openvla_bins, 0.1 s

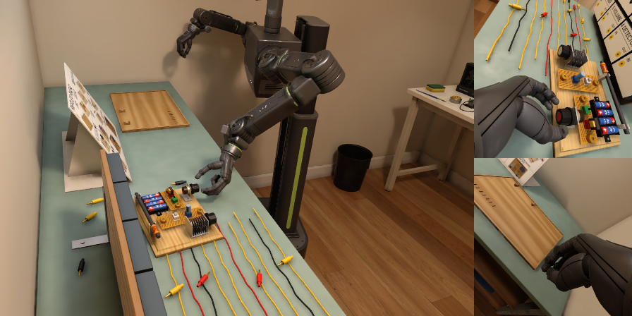R -251 -491 1879, -8 87 48, -84 20 -50, 0, tips 13 41 100, 22 42 103, 4 42 105, -8 35 51, -18 34 46. L -102 73 1141, -89 45 -2, -43 -82 37, 34, tips 12 -16 104, 20 -63 105, 5 -63 105, -9 -34 55, -19 -33 48. Base. Camera 679, 8 -87 -48

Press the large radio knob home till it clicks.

128 128 128 128 128 128 0 128 128 128 128 128 128 128 128 128 128 128 128 128 128 128 129 126 127 128 128 128 106 128 128 128 128 128 128 128 128 128 128 128 128 128 128 128 128 128 128
